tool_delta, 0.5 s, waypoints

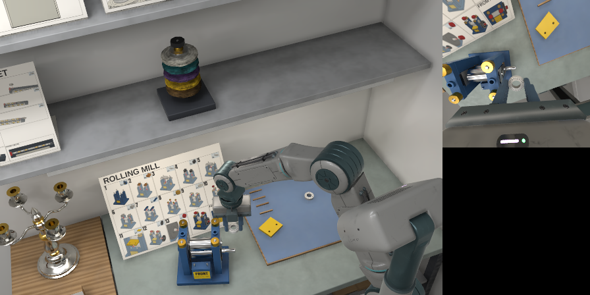R -41 1221 955, 0 100 0, 100 0 1, 32. Base. Camera 1417, -4 68 73, 100 6 0

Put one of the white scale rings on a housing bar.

R499443502501499499468 B500500500
